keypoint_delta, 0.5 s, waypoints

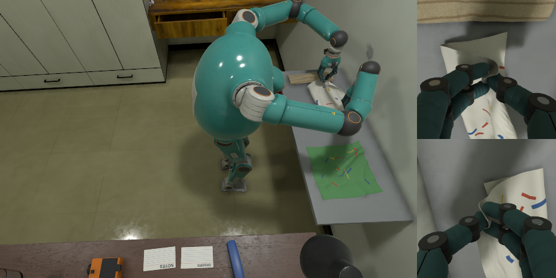R 643 921 737, 10 99 0, -99 10 -2, 0, tips 0 -5 146, 12 4 147, -12 2 146. L 577 919 937, 9 100 -1, 100 -9 3, 0, tips 0 9 146, 12 -5 147, -12 -4 147. Base. Camera 1840, -4 85 53, 100 5 0

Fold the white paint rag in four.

R478459489505499500505500500t500522487i500482491m500483491 L492458500511499501511501501t500477487i500518491m500519490
